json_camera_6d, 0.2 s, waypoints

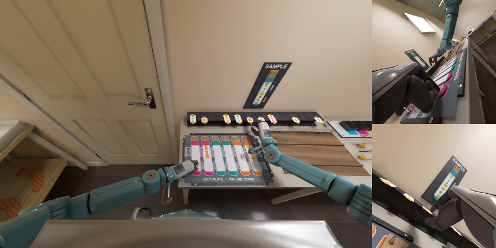R 393 11 723, 0 -17 98, 12 -98 -17, 9, tips 15 30 125, 15 64 126, 6 44 74. L 46 220 607, 51 30 81, -70 69 19, 0, tips 21 -44 80, 17 -49 125, 6 -44 75. Base. Head 0 50. Camera 626, 0 -64 -77
{"right": {"position": [0.393, 0.011, 0.723], "rotation": [-0.993, -0.116, -0.018, 0.117, -0.978, -0.174], "gripper": 0.009, "thumb": [0.015, 0.030, 0.125], "index": [0.015, 0.064, 0.126], "middle": [0.006, 0.044, 0.074]}, "left": {"position": [0.046, 0.220, 0.607], "rotation": [0.498, 0.664, -0.557, -0.702, 0.686, 0.190], "gripper": 0.000, "thumb": [0.021, -0.044, 0.080], "index": [0.017, -0.049, 0.125], "middle": [0.006, -0.044, 0.075]}, "base": [0.000, 0.000, 0.000], "head": [0.001, 0.872]}

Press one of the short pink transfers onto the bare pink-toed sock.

{"right": {"position": [0.392, 0.012, 0.723], "rotation": [-0.992, -0.127, -0.012, 0.127, -0.976, -0.175], "gripper": 0.009, "thumb": [0.015, 0.030, 0.125], "index": [0.015, 0.063, 0.126], "middle": [0.006, 0.044, 0.073]}, "left": {"position": [0.044, 0.198, 0.602], "rotation": [0.501, 0.666, -0.553, -0.703, 0.686, 0.189], "gripper": 0.000, "thumb": [0.021, -0.044, 0.080], "index": [0.017, -0.047, 0.124], "middle": [0.006, -0.044, 0.074]}, "base": [0.000, -0.001, 0.000], "head": [-0.015, 0.856]}
